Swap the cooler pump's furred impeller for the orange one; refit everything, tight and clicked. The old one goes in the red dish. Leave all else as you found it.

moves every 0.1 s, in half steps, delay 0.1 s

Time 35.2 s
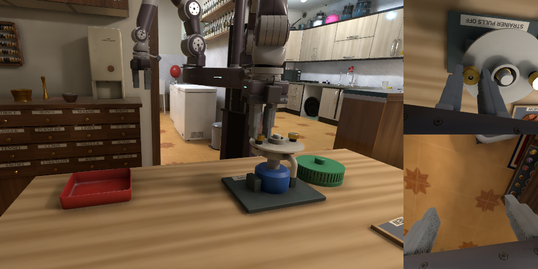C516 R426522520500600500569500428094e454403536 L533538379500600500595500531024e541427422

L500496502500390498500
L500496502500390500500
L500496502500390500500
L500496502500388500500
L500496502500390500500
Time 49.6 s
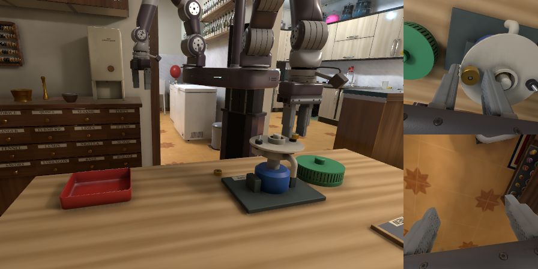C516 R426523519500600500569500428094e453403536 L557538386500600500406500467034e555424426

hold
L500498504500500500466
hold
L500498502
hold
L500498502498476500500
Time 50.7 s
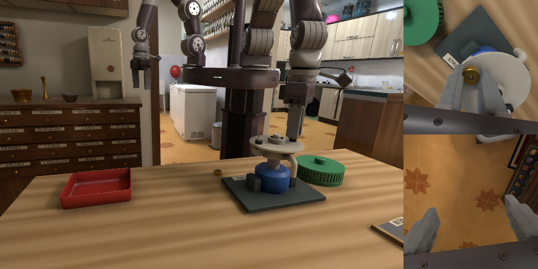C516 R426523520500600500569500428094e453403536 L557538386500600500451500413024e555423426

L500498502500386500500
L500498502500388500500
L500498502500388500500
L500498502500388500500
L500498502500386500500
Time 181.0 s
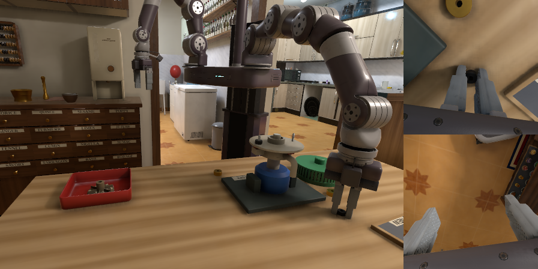C516 R428522519500600500569500428094e456404535 L579576359499600500582500442017e569470407

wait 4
L500496502
hold
hold
hold
L500480502
L500458502
L500430504
L500408504502500500500
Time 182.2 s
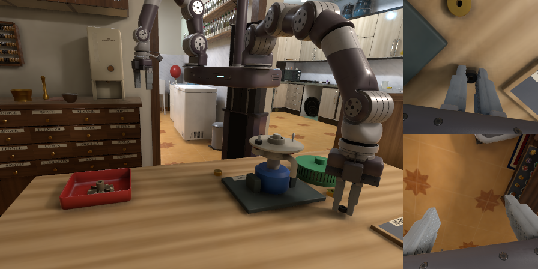C516 R428522519500600500569500428094e456404536 L579572358500600499582500442017e569466408

L500394504
L498390504
L493388510
L485390521
L469404540
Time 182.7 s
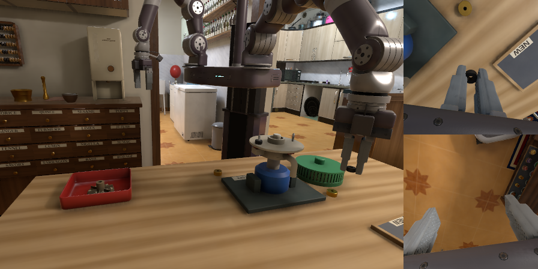C516 R428523519500600500569500428094e456404535 L579546359500600499582500442017e568444412

L452424559
L439450574
L433474582502498500500
L433490580
L441498572
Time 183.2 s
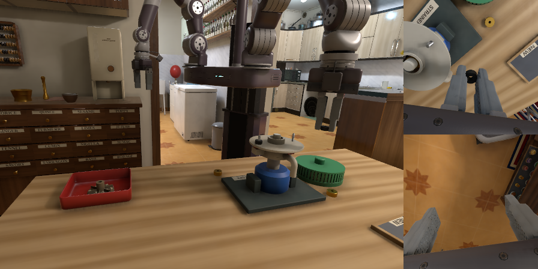C516 R428523519500600500569500428094e456404535 L566530374500600499582499443017e560423423

L457502553
L476504532
L489502517
hold
hold
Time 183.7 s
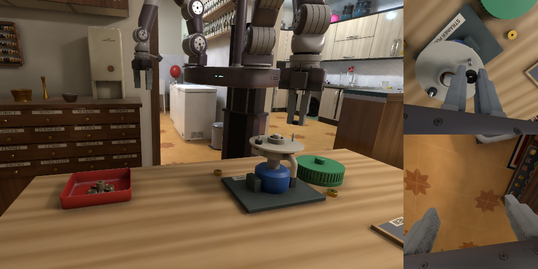C516 R428523519500600500569500428094e456404535 L557530385500600500582500443017e555418428

hold
L500502504
L502506504
L502508504
L502508506
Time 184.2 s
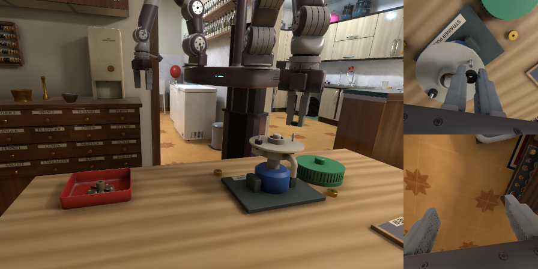C516 R428523519500600500569500428094e456404535 L556531385500600500582500443017e555418428

L500508506
L500508506
L502508504
L502508504
L500508504
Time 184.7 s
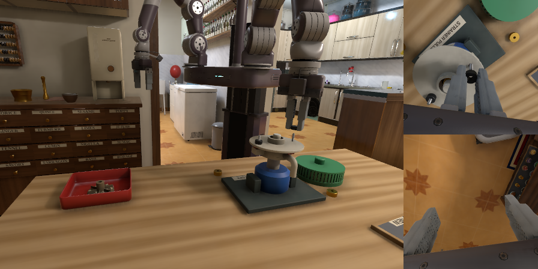C516 R428523519500600500569500428094e456404535 L557534386500600500582500443017e555420427

L500508502
L500508502
L500508502
L500510502
L500510502
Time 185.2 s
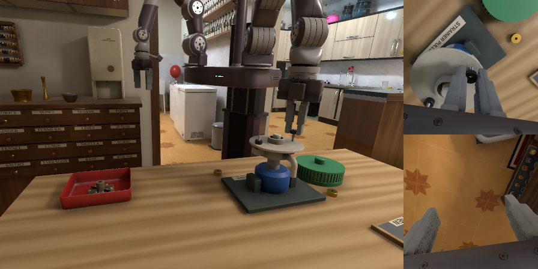C516 R428523519500600500569500428094e456404535 L557537386500600500582500443017e555421425

L500508502
L500508502
L500508502
L502508504
L502508504
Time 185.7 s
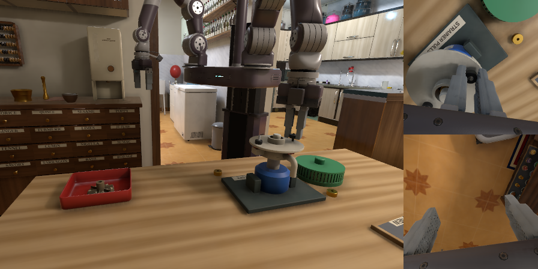C516 R428523519500600500569500428094e456404535 L557539386500600500582500443017e555423424

L500508502
L500506502
hold
hold
hold
L500498502500500500511
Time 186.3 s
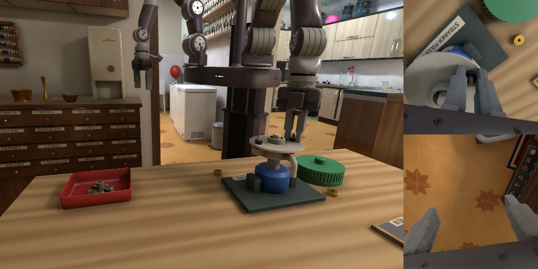C516 R428523519500600500569500428094e456404535 L557541386500600500582500443017e555425423

hold
hold
hold
L500488504
L500472504
L498456504500498500507
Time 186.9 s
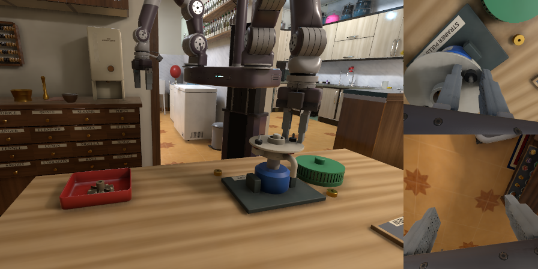C516 R428523519500600500569500428094e456404535 L557541386500600500582500443028e555424423

L494448504500492500500
L479454511500480500500
L453470521500466500500
L428486533500454500500
L410496540500450500500
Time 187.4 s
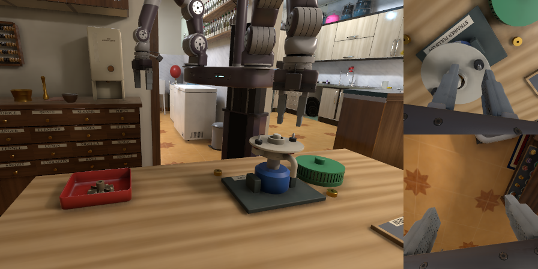C516 R428522519500600500569500428094e456404535 L552531388500600500589500455035e552417429

L403498544500446500500
L401498547500442502500
L401506547500440502500
L403520544500438502500
L414542540500438502500
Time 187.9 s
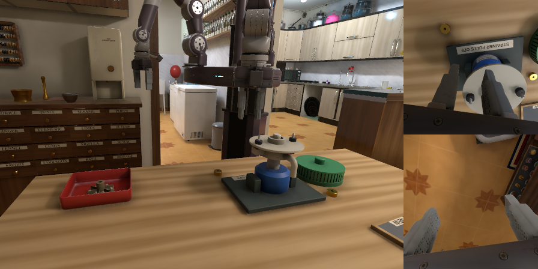C516 R428523519500600500569500428094e456404535 L527530399501600500600499503035e538414435

L432568530500438502500
L453590521500440502500
L477604512500440502500
L492606505500442502500
L500602504498446502500
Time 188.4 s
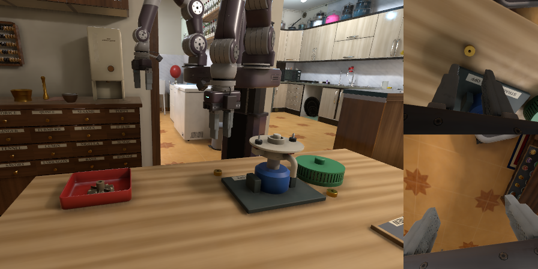C516 R427523519500600500569500428094e456404535 L512546406501600500586499550035e524428430

L500586502498448502500
L500564502498452502500
L502538502498466500500
L502516502498484500500
hold
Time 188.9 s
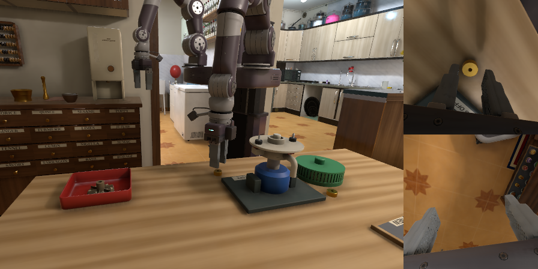C516 R428523519500600500569500428094e456404536 L511569406500600500553499585035e520444423

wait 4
L502498500
hold
hold
hold
L502512502
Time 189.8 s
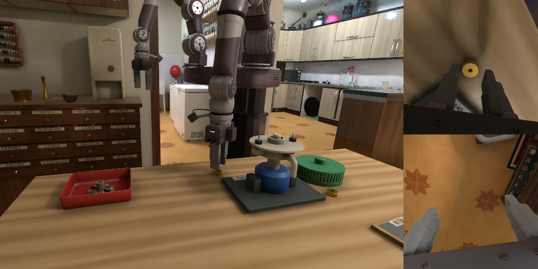C516 R428523519500600500569500428094e456404536 L511569406500600500551500586035e520445423

L502524500
L502528500
L500520500
L502512502
hold
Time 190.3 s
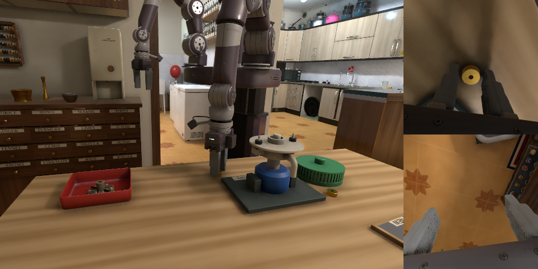C516 R428523519500600500569500428094e456404536 L511575405500600500551500586035e520450422

hold
L500498502500500500466
hold
L500498500
hold
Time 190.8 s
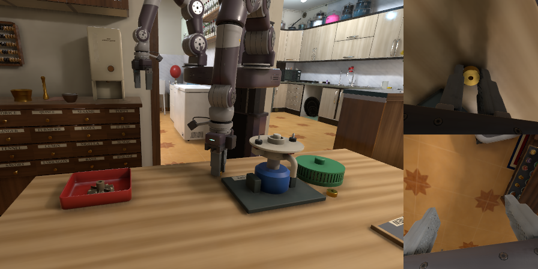C516 R428523519500600500569500428094e456404536 L511575405500600500551500586023e520450421

hold
hold
L500480502
L500458502500496500500
L502432502500480500500
L502412502500460500500
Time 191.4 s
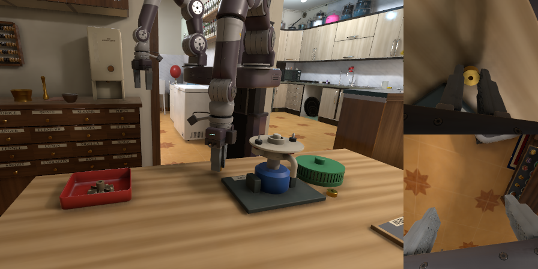C516 R428523519500600500569500428094e456404536 L511570405500600500549500587023e520447422

L502398502500446500500
L502392500502438500500
L506392496502432500500
L513394487502428500500
L530406468502426500500
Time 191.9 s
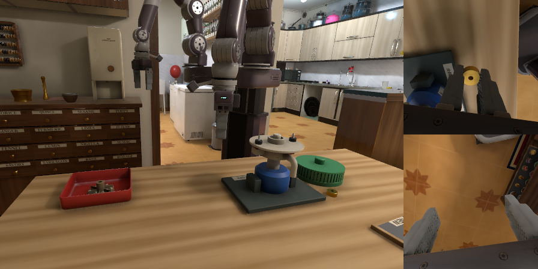C516 R428523519500600500569500428094e456404535 L512543405499600499499501600023e526425431

L547422449502424498500
L562452432500426498500
L567476424500428498500
L567490426500430498500
L560496434500432498500
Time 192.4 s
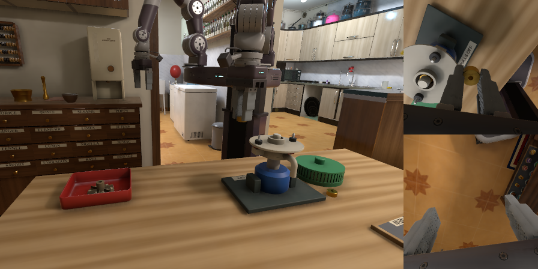C516 R428523519500600500569500428094e456404535 L525529389499600501438499578023e537417431

L543500455498438498500
L526504474498448500500
L511502489498468500500
L504500498500486500500
hold
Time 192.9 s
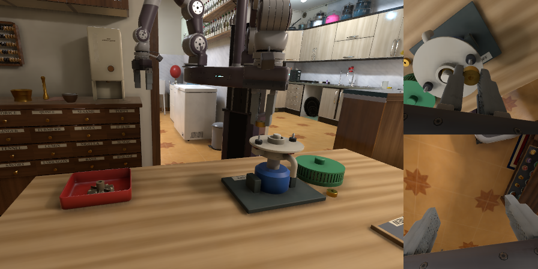C516 R428522519500600500569500428094e456404536 L533530380499600500411499545023e542421426

hold
hold
L500500500
L500504498
L500506498
L500506498498500500500
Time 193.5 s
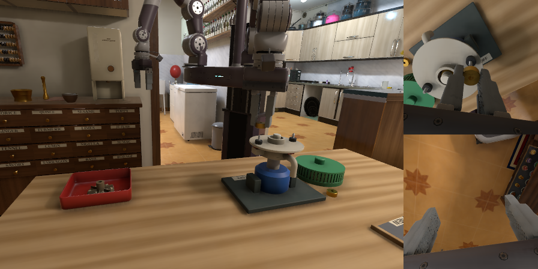C516 R428523519500600500569500428094e456404536 L533531380500600501411499545023e542421425

L500508498
L500508498
L500508500
L500508500
L500508502
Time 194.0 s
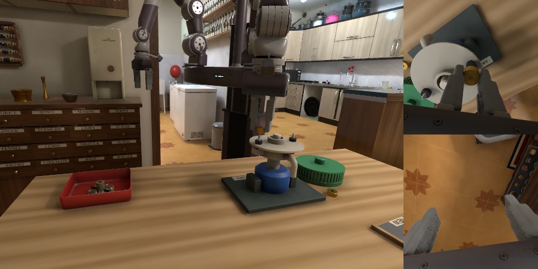C516 R428523519500600500569500428094e456404536 L533533379500600500411500545023e542423424

L500508502
L500508502
L500508502
L500510502
L500512502
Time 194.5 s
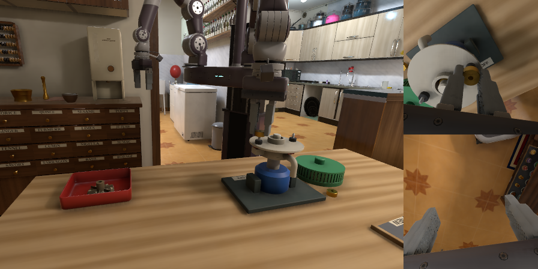C516 R428522519500600500569500428094e456404536 L533536379500600500411500545023e541425423

L500508502
hold
L500498500
hold
hold
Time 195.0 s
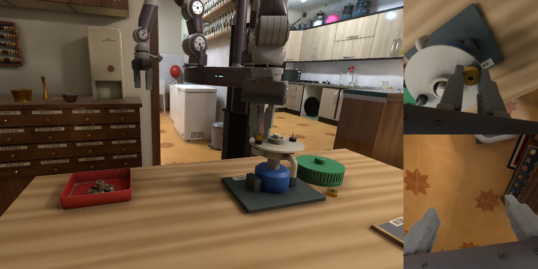C516 R428523519500600500569500428094e456404535 L533538379500600500411500545023e541426422

L500498500500546500500
L500498500500590500500
L500498500500612500500
L500498500500614500500
L500498500500614500500
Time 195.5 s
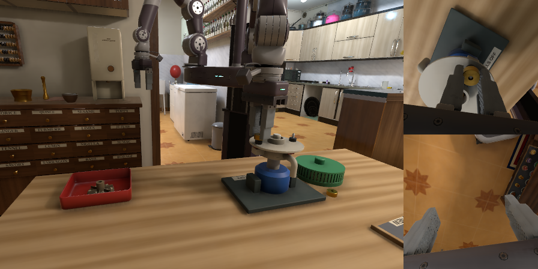C516 R428523519500600500569500428094e456404535 L533538379500600500453500588023e541426422

L500498500500614502500
L500498500500616502500
L500498500500616500500
L500498500500614500500
L500498500500614502500
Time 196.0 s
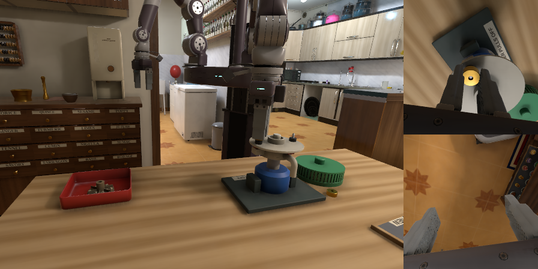C516 R428523519500600500569500428094e456404535 L533538379500600500550500586023e541426422

L500498500500614502500
L500498500500616500500
L500498500498614500500
L500498500498614502500
L500498500500614502500
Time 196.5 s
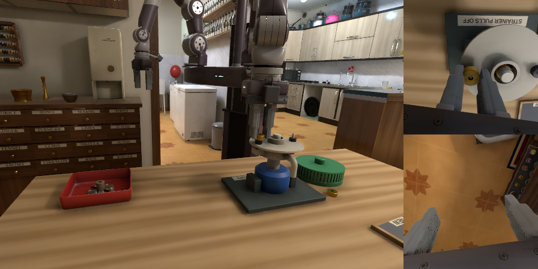C516 R428523519500600500569500428094e456404535 L533538379500600500600500502023e541426422

L500498500500614500500
L500498500500614500500
L500498500500612502500
L500498500500614502500
L502498500500614500500
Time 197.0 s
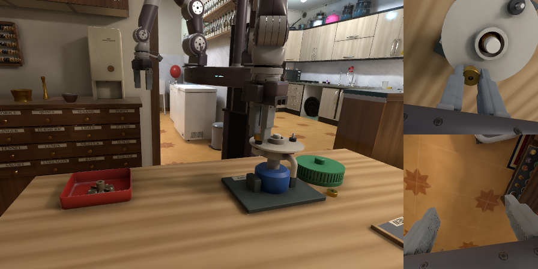C516 R428523519500600500569500428094e456404535 L533538379500600500554500416023e541426422

L502498500500612500500
L500498500500612500500
L500498500500614500500
L500498500500614500500
L502498500500614500500
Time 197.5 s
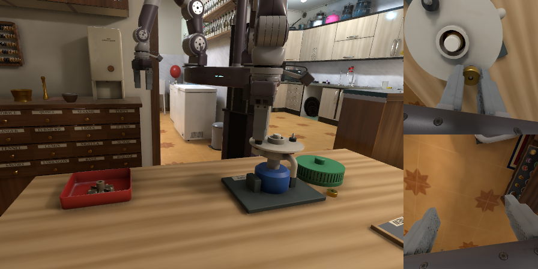C516 R428523519500600500569500428094e456404535 L533538379500600500456500410023e541427422

L502498500500612502500
L502498500500612500500
L500498500500604500500
L500498500500568500500
L500498500500526500500
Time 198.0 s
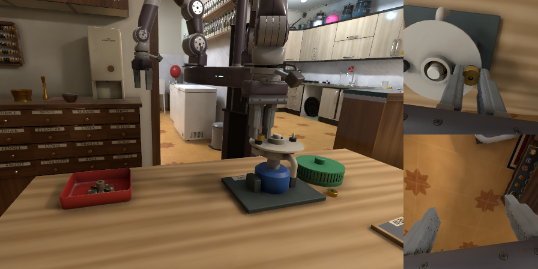C516 R428523519500600500569500428094e456404535 L533538379500600500402500479023e541427422

hold
hold
L500498500500494500510
L500498500500482500500
L502498502500446500500
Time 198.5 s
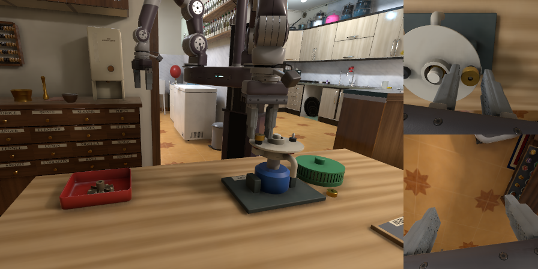C516 R428523519500600500569500428094e456404535 L533538378500600500401500488033e541427422

L502498504498408500500
L502498504498388500500
L500498504500386500500
L500498502500386500500
L500498502500386500500
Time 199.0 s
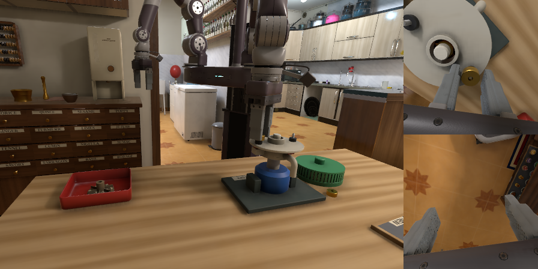C516 R428523519500600500569500428094e456404536 L533538379500600500444500417033e541426422

L500498502500386500500
L500498502500386500500
L500498502500384500500
L502498504500384500500
L502498504500386500500
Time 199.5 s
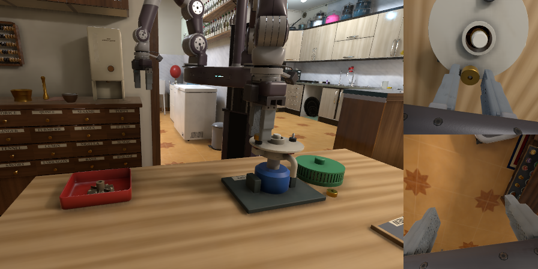C516 R428523519500600500569500428094e456404536 L533538378500600500543500410033e541427422

L500498502500386500500
L500498502500386500500
L500498502500386500500
L500496502500386500500
L500496502500386500500
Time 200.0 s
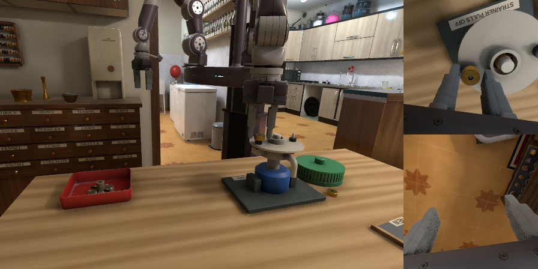C516 R428523519500600500569500428094e456404536 L533538379500600500600500491033e541427422

L502498502500384500500
L502498502500386500500
L500498502500386500500
L500498502498386500500
L500498502498384500500
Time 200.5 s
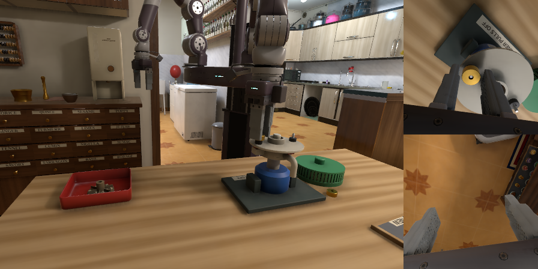C516 R428523519500600500569500428094e456404536 L533538378500600500559500581033e541427422

L500498504500394500467
L500498502500436500500
L500498502500492500500
L500498502500550500500
L500498502500592500500
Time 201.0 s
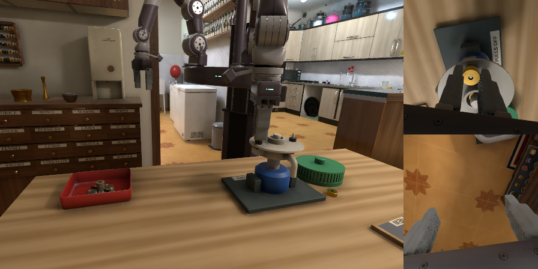C516 R428523519500600500569500428094e456404536 L533538379500600500511500599024e541427422

L500498502500612500500
L500498502500614500500
L500498502500614502500
L500498502500614502500
L500498502500614500500
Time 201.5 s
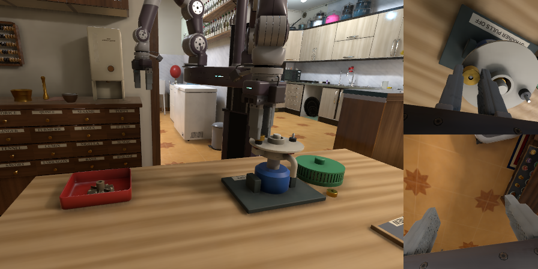C516 R428523519500600500569500428094e456404535 L533538379500600500589500545024e541427422

L500498502500614500500
L500498502500614502500
L502498502500614502500
L502498502500616502500
L502498502500614502500
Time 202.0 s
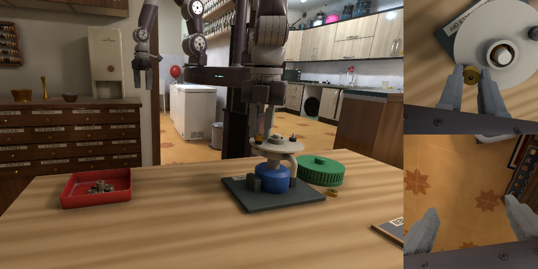C516 R428523519500600500569500428094e456404536 L533538379500600500585500447024e541427422

L502498502500614500500
L502498502500616500500
L502498502500614500500
L502498502500614500500
L502498502500616500500
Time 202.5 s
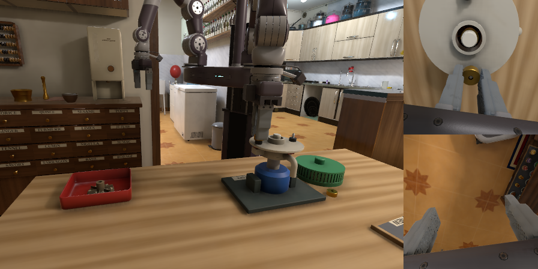C516 R428523519500600500569500428094e456404536 L533538379500600500497500400024e541427422

L502498502500614500500
L502498502500614500500
L502498500500614500500
L502498500500616500500
L502498500500608500500
